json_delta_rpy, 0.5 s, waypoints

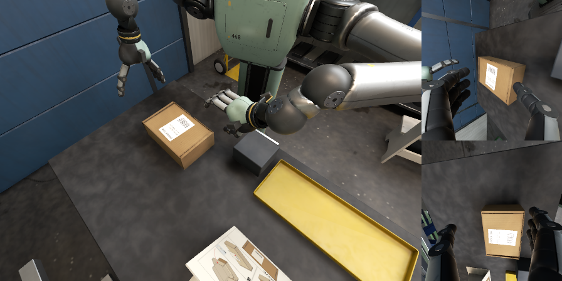R 451 -271 212, 15 -5 -99, -95 27 -16, 126, tips 0 -76 144, 23 74 146, 0 74 146, -23 74 147. L 458 40 204, -26 -74 -62, 21 58 -78, 79, tips 0 49 145, 23 -48 147, 0 -48 147, -23 -48 146. Base. Camera 803 213 632, -48 -30 -82, -47 88 -5

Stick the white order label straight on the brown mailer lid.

{"done": true}
